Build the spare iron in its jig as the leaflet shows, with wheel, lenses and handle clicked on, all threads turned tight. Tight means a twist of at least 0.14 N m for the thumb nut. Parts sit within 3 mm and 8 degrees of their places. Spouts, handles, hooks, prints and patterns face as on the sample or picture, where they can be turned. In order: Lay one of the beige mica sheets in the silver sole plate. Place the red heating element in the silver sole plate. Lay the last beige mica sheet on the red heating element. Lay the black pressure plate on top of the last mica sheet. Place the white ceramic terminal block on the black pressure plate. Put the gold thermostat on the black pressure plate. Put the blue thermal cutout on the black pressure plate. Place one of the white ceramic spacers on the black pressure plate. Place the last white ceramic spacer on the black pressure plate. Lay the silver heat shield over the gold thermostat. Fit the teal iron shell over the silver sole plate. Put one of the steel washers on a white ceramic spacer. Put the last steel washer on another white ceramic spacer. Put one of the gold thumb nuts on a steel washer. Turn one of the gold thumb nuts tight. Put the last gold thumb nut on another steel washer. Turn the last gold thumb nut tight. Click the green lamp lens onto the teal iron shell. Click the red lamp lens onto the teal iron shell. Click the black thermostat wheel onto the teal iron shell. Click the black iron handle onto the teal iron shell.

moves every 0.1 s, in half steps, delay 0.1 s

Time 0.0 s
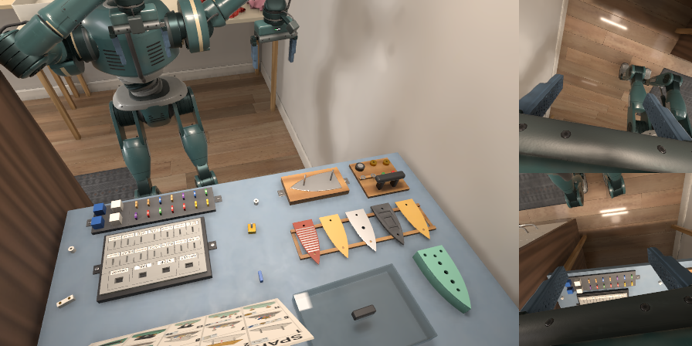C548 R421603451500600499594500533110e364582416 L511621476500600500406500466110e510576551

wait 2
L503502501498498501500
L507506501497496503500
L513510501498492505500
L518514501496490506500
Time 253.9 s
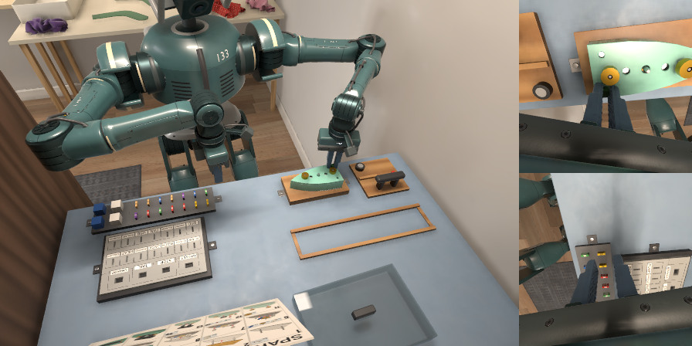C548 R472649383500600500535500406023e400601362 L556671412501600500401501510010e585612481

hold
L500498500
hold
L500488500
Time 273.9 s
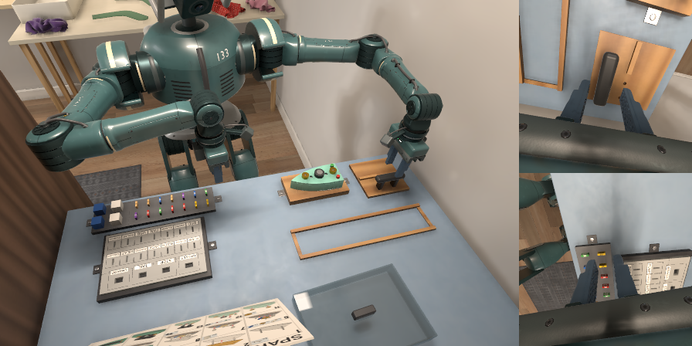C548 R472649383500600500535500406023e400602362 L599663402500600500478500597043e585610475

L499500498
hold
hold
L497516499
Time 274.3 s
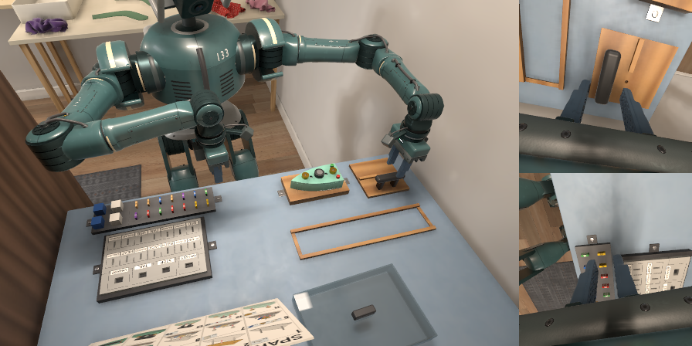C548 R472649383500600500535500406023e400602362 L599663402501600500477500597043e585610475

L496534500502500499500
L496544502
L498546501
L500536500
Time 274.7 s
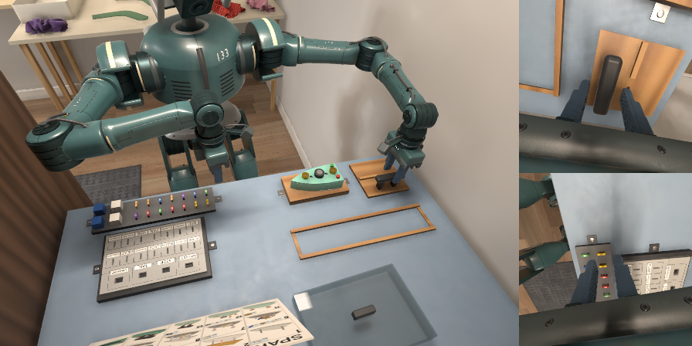C548 R472649383500600500535500406023e400602362 L598673402501600501478499597043e585613475

L500522500
L500510500
hold
hold
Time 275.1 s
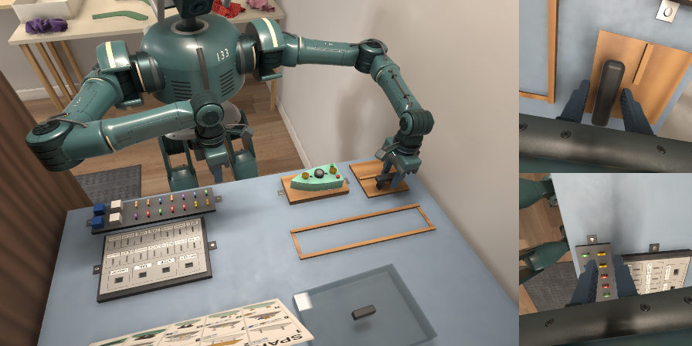C548 R472649383500600500535500406023e400602362 L598675402501600501478499597043e585614475

L500500500500500500460
L500500500500500500460
L500500500500500500462
hold
hold
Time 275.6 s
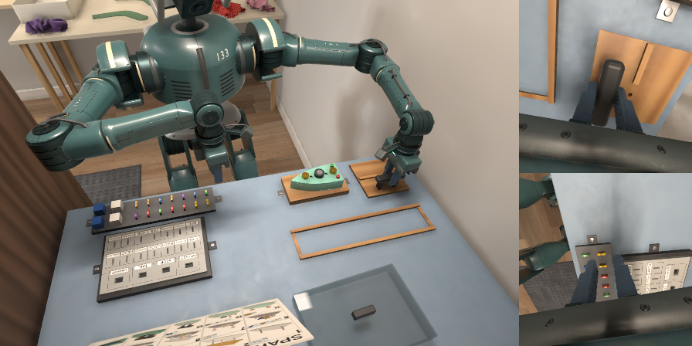C548 R472649383500600500535500406023e400602362 L598675402501600501478499597023e585614475

hold
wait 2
L500474500
L496448500
L477426502
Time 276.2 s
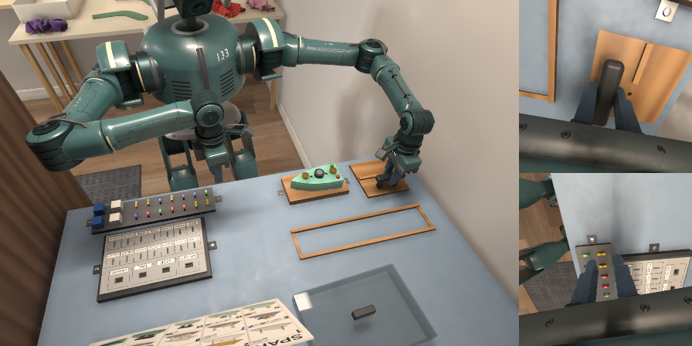C548 R472649383499600500535500406023e400602362 L598671401501600501477500597023e585612475

L452418502
Re500502500 L429430503e500478504
L409450503e500484500
L399470504e499492494
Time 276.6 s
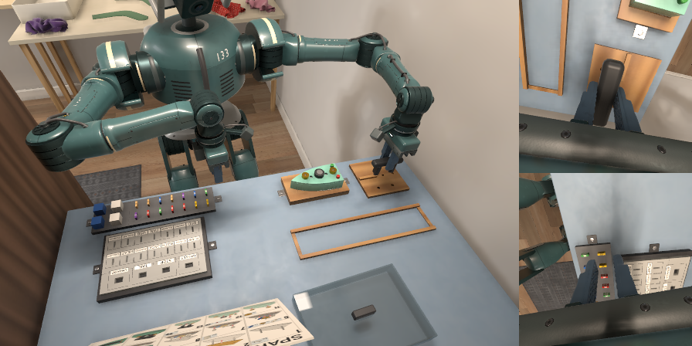C548 R472649383500600500535500406023e400602362 L583654402501600500477500597023e585608476

L392484505e499492487
L390490504
L392496503
L393506502501498502500
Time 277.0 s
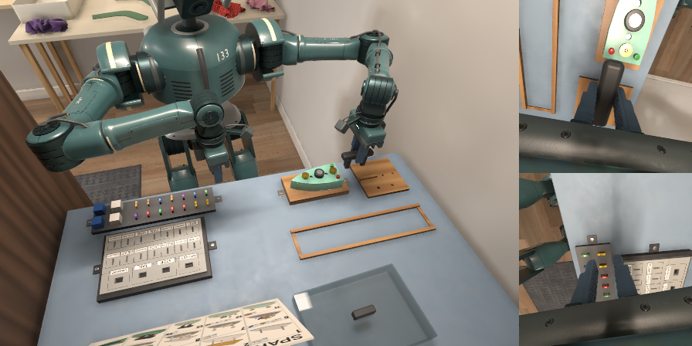C548 R472649383500600500535500406023e400602362 L562652402502600500477500597023e584607472

L402518502
L435534503
L471542500
L493528499
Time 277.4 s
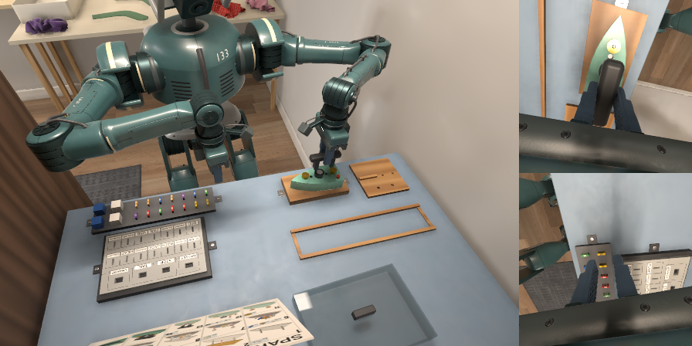C548 R472649383500600500535500406023e400602362 L545657403501600501476500597023e584609466

L500510500
hold
hold
L502508499498500501500
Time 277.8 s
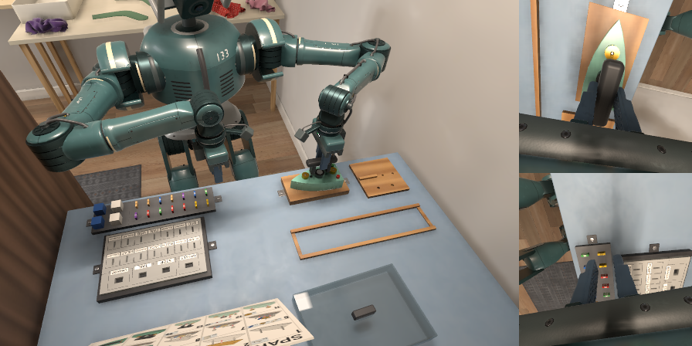C548 R472649383500600500535500406023e400602362 L544659403501600501477500597023e584610466

L502516499
L500518500
L500516500
hold
